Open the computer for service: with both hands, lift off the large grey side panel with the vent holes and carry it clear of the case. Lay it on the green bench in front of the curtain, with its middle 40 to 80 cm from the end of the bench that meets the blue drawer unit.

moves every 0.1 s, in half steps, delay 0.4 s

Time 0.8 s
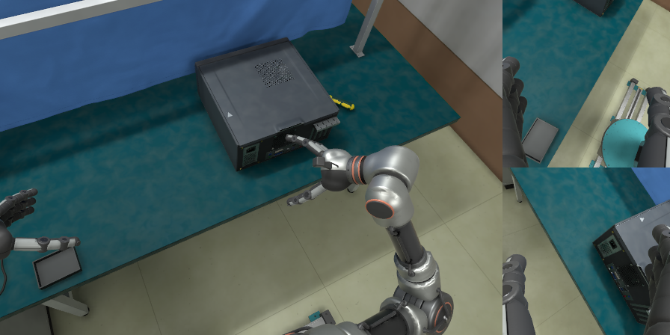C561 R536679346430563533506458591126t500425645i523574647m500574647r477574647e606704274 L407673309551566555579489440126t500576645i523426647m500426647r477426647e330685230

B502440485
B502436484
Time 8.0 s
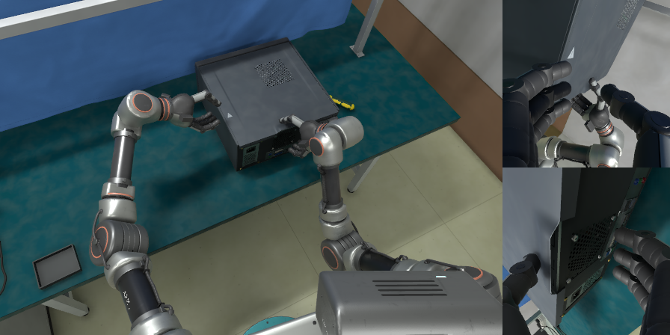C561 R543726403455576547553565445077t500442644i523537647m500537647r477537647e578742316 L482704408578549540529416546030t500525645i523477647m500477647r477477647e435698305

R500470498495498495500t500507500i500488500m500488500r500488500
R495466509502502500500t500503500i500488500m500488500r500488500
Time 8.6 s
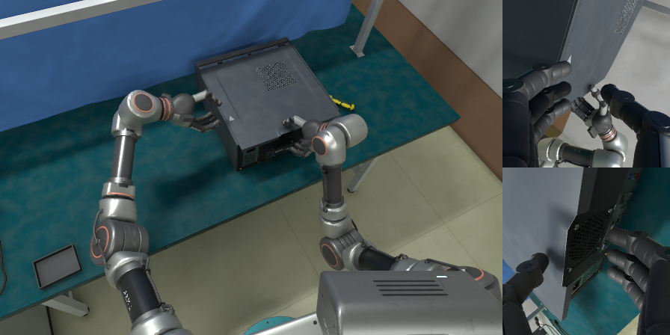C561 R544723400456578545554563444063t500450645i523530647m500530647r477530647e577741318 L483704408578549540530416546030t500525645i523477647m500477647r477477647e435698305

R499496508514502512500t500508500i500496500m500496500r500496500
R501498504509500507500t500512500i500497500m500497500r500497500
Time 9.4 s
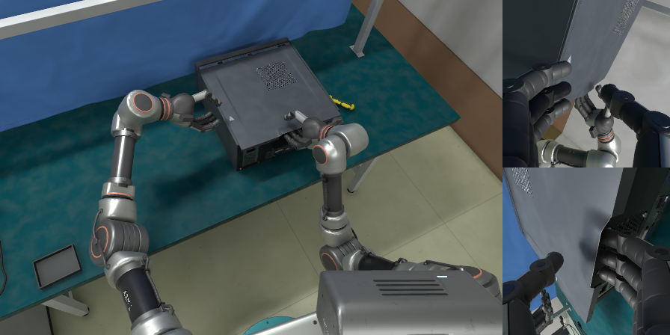C561 R542717405450562561540579453035t500468645i523521646m500521646r477521646e577744312 L482704408578549540530416546030t500525645i523477647m500477647r477477647e435697305

Rm500496501r500496501
R500498502i500501500 L500502500
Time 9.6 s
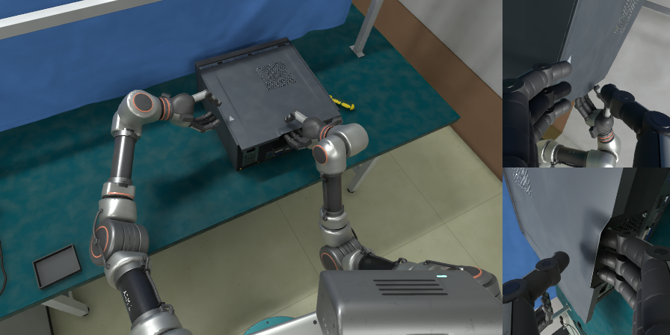C561 R542717405450562561540579453030t500473645i523520646m500520646r477520646e577744312 L482704408578549540530416546030t500525645i523477647m500477647r477477647e435697305

R500496500t500504500m500495500r500495500 L500502500
R500496500t500504500m500494499r500494499 L500502502
R502496500t500504500m500494499r500494499 L500502502
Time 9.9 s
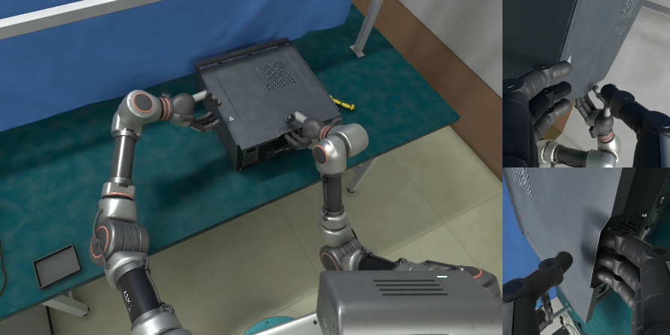C561 R542717405450562561540579453024t500476644i523519646m500518646r477518646e577744312 L482704408578549540530416546030t500525645i523477647m500477647r477477647e435697305

R502494500t500504500m500499500r500495500
R502488498t500504500r500501500 L500502500
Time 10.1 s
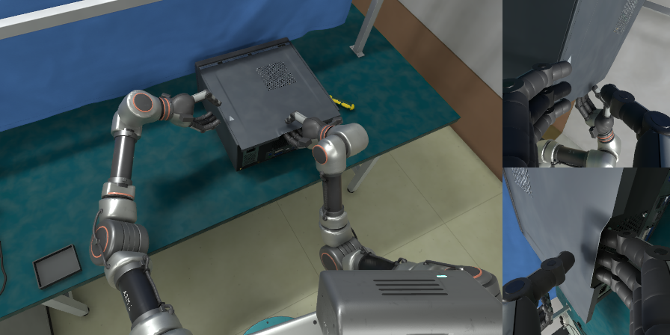C561 R542717405450562561540579453019t500479645i523521646m500515647r477515647e577743313 L482704408578549540530416546030t500525645i523477647m500477647r477477647e435697305

R502480498t500504500r500500499 L502502500
R500470500t500504500
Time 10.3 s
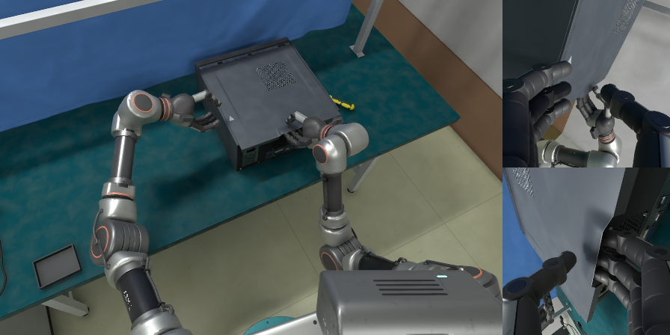C561 R542717405450562561540579453015t500481645i523521646m500513647r477513647e577743313 L482705408578549540530416546030t500525645i523477647m500477647r477477647e435697305

R500460500t500504500r500498499 L500500502
R498452502t500504500e492478531 L502500502
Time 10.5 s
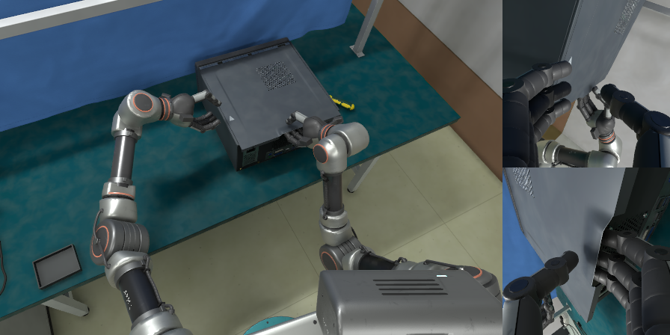C561 R542716405450562561540579452013t500483645i523521646m500513647r477512647e577743313 L482705409578549539530416546030t500525645i523477647m500477647r477477647e435697305

R497448504t500504500e491474535 L506500503
R497450506t500504500e489472535 L507500505
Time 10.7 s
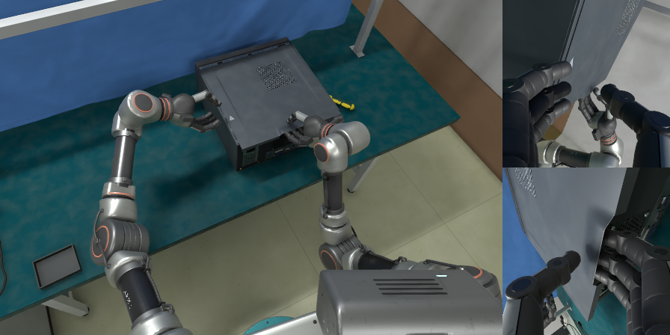C561 R542715405450562561540579453013t500485645i523521646m500516648r477514648e576742314 L483705409578549540530416546030t500525645i523477647m500477647r477477647e435698305

R497454508t500504500 L509500507
R497462506t500501500i500499500m500495498r500497499 L515500510
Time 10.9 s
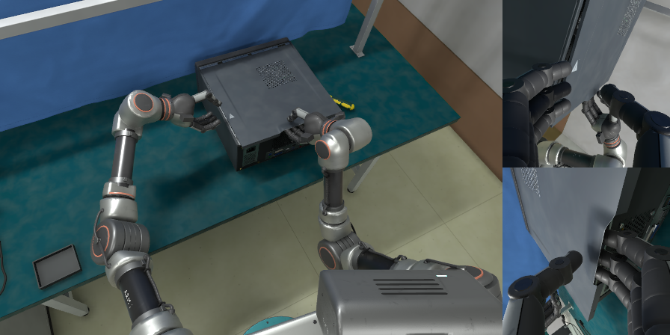C561 R542710405450562561540579453011t500487645i523521646m500516648r477515647e575740317 L482705409578549540530416546030t500525645i523477647m500477647r477477647e436697305

R497472504t500509495i500494498m500490496r500492497 L520502515
R500486502t500518489i500489496m500484493r500486494 L526502518
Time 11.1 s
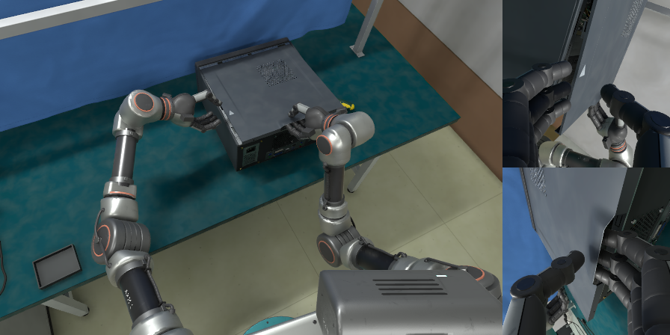C561 R542705406450562561540579453009t500490645i523521646m500516648r477515647e574737320 L483705409578549539529416546030t500525645i523477647m500477647r477477647e436697306

Rt500524484i500485495m500481492r500483493 L528502520t500498500i500503500m500503500r500503500
R500498500t500520487 L526502520t500496500i500505500m500505500r500505500
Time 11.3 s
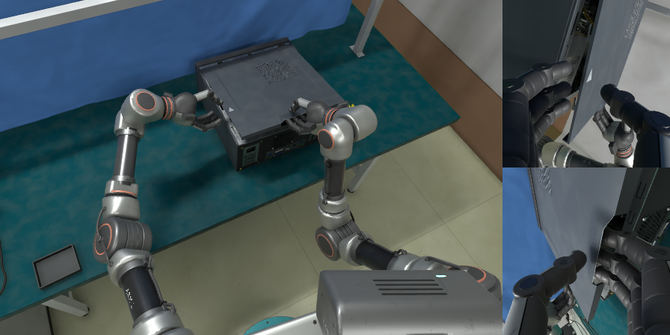C561 R542701406450562561540579453008t500491645i523521646m500516648r477515647e573734324 L484705410578549539530416546030t500525645i523477647m500477647r477477647e437697307

Rm500482493 L524500517
L516500512t500496500i500505500m500505500r500505500
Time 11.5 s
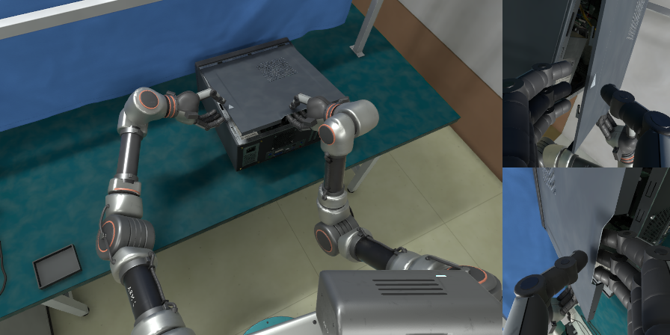C561 R541697407450562561540579453004t500494644i523520646m500515648r477513647e572732326 L486705412578549539529416546030t500525645i523477647m500477647r477477647e439696308

L509502507t500496500i500505500m500505500r500505500
Lt500496500i500505500m500505500r500505500
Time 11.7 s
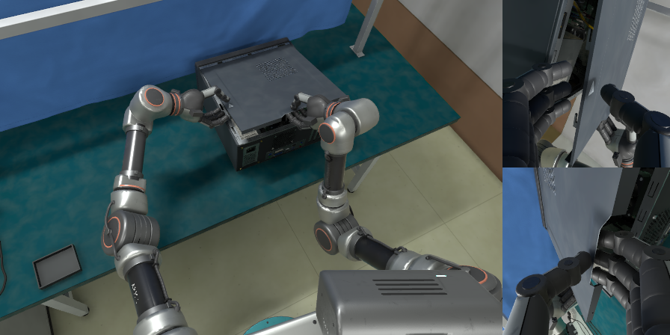C561 R541696407450562561540579453000t500498641i523516645m500513647r477510646e572732326 L489706414578549539530416546030t500524645i523477647m500477647r477477647e442695310

Lt500496500i500505500m500505500r500505500
Lt500496500i500505500m500505500r500505500
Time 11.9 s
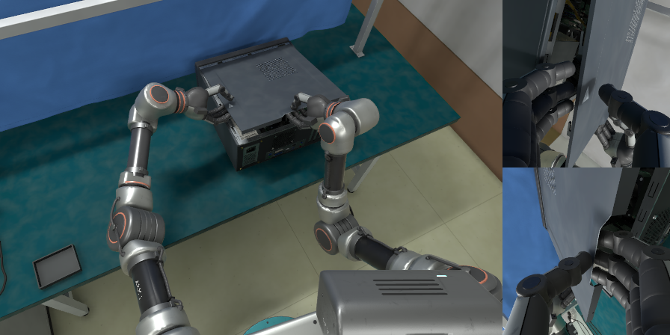C561 R541696407450562561540579453000t500498641i523516645m500513647r477510646e572732326 L491706416578549539530416546025t500523645i523480647m500480647r477480647e444694312

Lt500496500i500505500m500505500r500505500
Lt500496501i500505500m500505500r500505500
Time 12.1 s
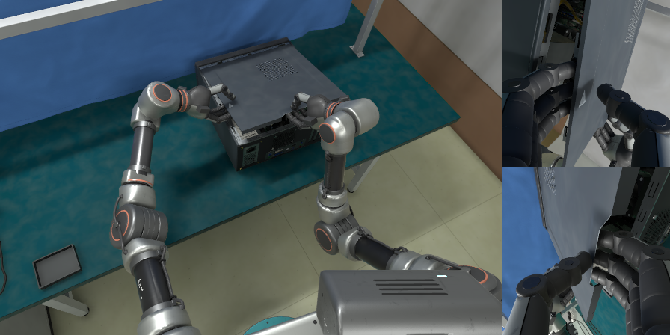C561 R541696407450562561540579453000t500498641i523516645m500513647r477510646e572732326 L493706417578549539530416546020t500521644i523482647m500482647r477482647e446694313

Lt500496501i500501500m500506500r500505500
Lt500496501i500499500m500500499r500500499
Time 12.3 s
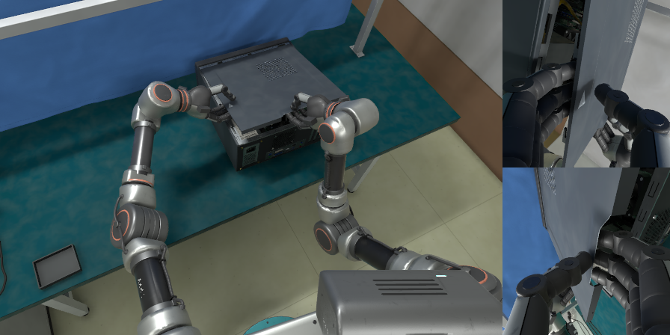C561 R541696407450562561540579453000t500498641i523516645m500513647r477510646e572732326 L493706417578549539530416546015t500518644i523485647m500485647r477485647e446694313

Lt500495499m500499499r500499499
Lt500494499
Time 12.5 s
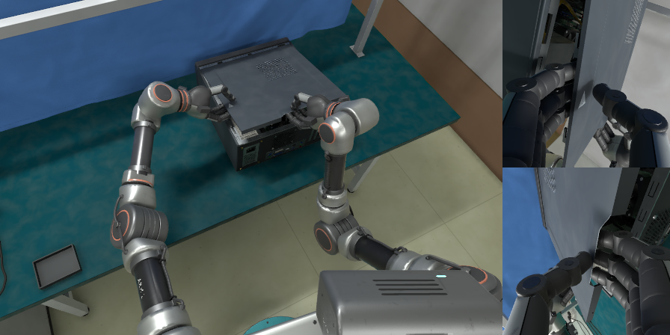C561 R541696407450562561540579453000t500498641i523516645m500513647r477510646e572732326 L493706417578549540530416546010t500516644i523488647m500488647r477488647e446694313

Lt500495498i500504499m500504499r500504499
Lt500485492i500510496m500511496r500510496
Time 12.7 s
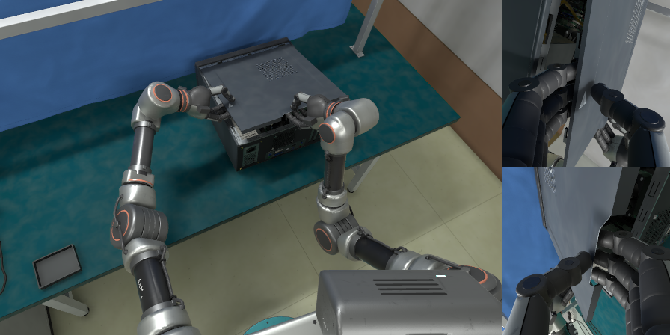C561 R541696407450562561540579453000t500498641i523516645m500512647r477510646e572732326 L493706417578549539530416546005t500514645i523489647m500490647r477490647e446694313

R502496498 L498498498t500477485i500516493m500516493r500516493
Lt500474483i500516492m500517492r500517492
Lt500476485r500516493
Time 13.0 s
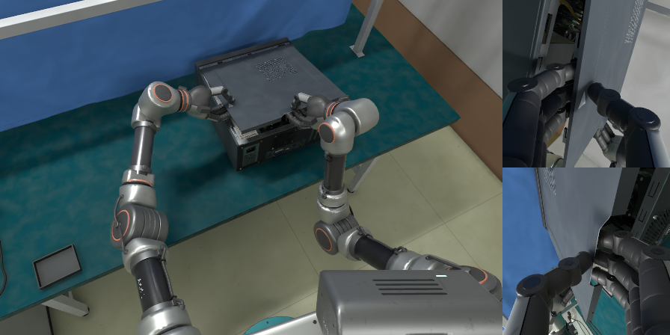C561 R541696407450562561540579453000t500498641i523516645m500512647r477510646e572732326 L493706417578549540530416546003t500509645i523488647m500489647r477489647e446694313

hold
hold
Rt500510495i500494498m500491496r500493497 L496498499492500497500t500477486
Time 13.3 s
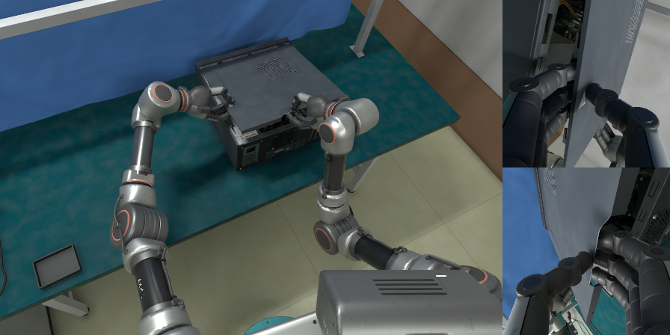C561 R541696407450562561540579453000t500498641i523516645m500512647r477510646e572732326 L493706417578549540529416546000t500507643i523490647m500491646r477491646e446694313

Rt500499500i500499500m500499500r500499500 L496498499485500494500
R503500496i500501500m500501500r500501500 L498498500483500494500
R503500492t500499500i500502500m500501500r500501500 L496498499483500494500i500514494r500518491
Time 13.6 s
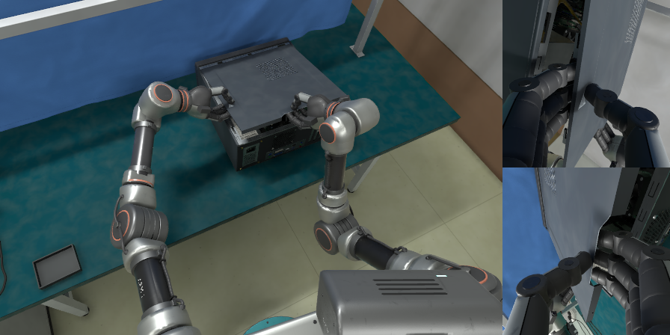C561 R541696407450562561540579453000t500498641i523516645m500512647r477510646e572732326 L493706417578549540529416546000t500506643i523490646m500491646r477491646e446694313

R510498483500496500500t500499500i500502500m500502500r500502500 L496498499483500494500
R520498472498492500500t500498500i500502500m500502500r500502500 L498496500483500494500i500511495r500521489
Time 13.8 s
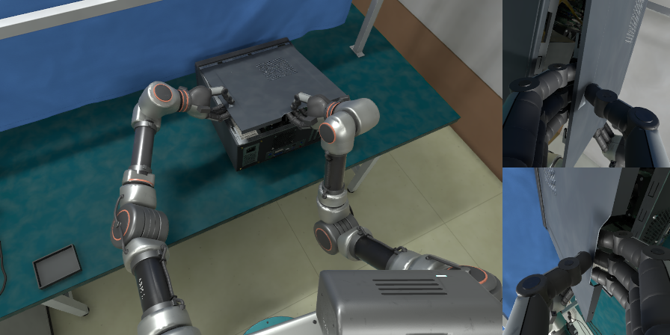C561 R541696407450562561540579453000t500497641i523516645m500513647r477510646e572732326 L493706417579549538528417547000t500506643i523491646m500491646r477491646e446693313

R531498468496488499500t500486501i500509500m500507499r500508500e516504504
R538498471496482499500t500481502i500513501m500510499r500512500e536506515 Lt500478487i500508497r500525488
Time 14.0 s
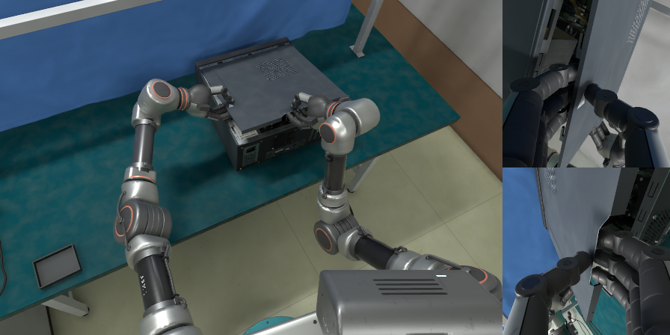C561 R542696407450562561539579453001t500496642i523517646m500514647r477511647e572732326 L493706417580549535526419552000t500506643i523492646m500491646r477489647e448691315

R550500487496476499500t500482502i500510500e590508537 L498498500498498500500
R564500505496472499500i500504501e627504548 L500498500i500505498m500517492r500527487
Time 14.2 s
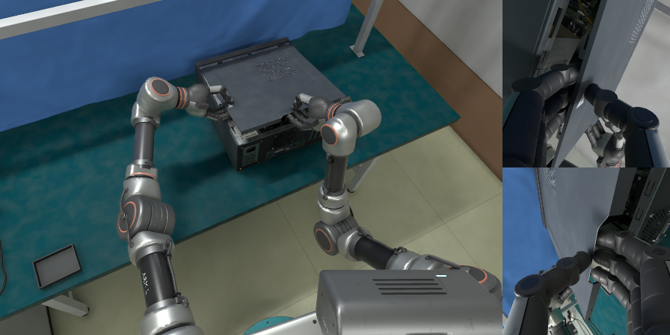C561 R543696405449562560540579453002t500495642i523518646m500515647r477512647e572732326 L493706417581549532524422557000t500506643i523494645m500491646r477487648e450689316

R584500522496470501500i500499500m500502500e633492547
R593498531495468503500t500497501i500497500e622480541
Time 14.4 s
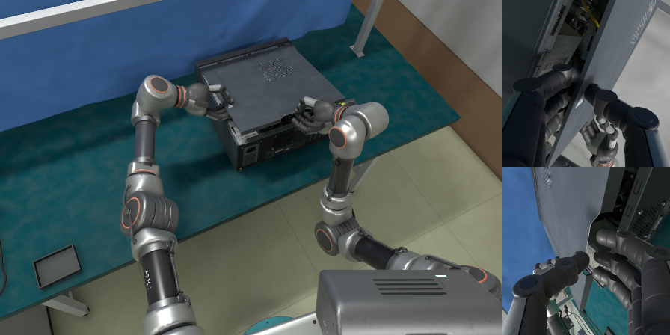C561 R546696402447562557542578454007t500492642i523521646m500517647r477514647e573733326 L493706417582548530523423560000t500506643i523495645m500491646r477486648e452687317

R594498539495468505500t500498501i500496500e608470537
R590498547495468507500i500496500e615462532
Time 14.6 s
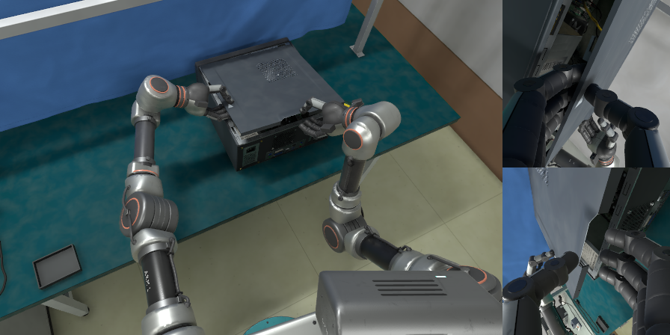C561 R551696400442563552546577457025t500480644i523529646m500523647r477522647e582734330 L493706417582548531523423560000t500506643i523496645m500491646r477485648e452687317

R588500551495470507500t500499500e628454526
R585502554493470507500e626440521 Lr500528486
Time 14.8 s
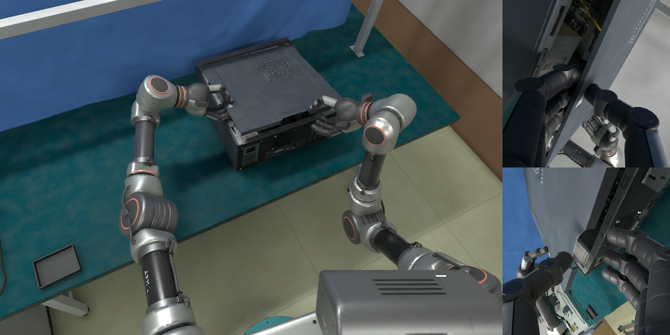C561 R559696402437564544551577461032t500475644i523530647m500525647r477524647e597733335 L493706417582549531523423560000t500506643i523496645m500491646r477485648e452687317

R570508564493470507500e605424527
R548512575493470509500e574408536
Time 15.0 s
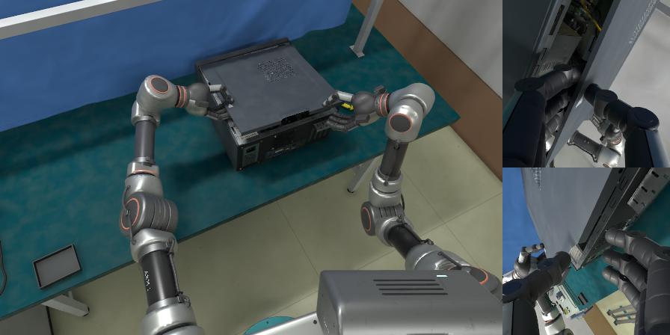C561 R567696405433564537554577465033t500475645i523528646m500525647r477525647e609730339 L493706417582549531523423560000t500506643i523496645m500491646r477485648e452687317

R521516580491470509500e532398547
R498518576491470509500e490388557
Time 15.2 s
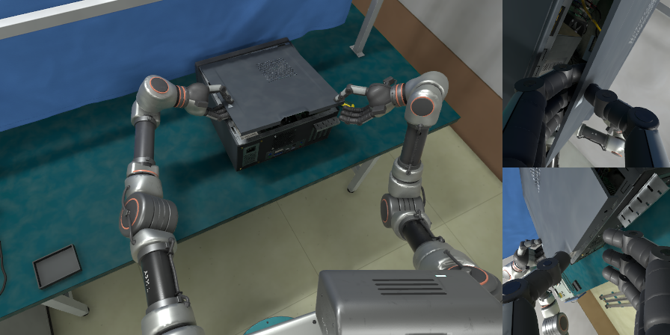C561 R579696411426563525556578471034t500474645i523525646m500525647r477525647e623725342 L493706417582549531523423560000t500506643i523496645m500491646r477485648e452687317

R484516558491474509500e464394554 Lt500479488i500504498r500528485
R480514542491478507500e443392549
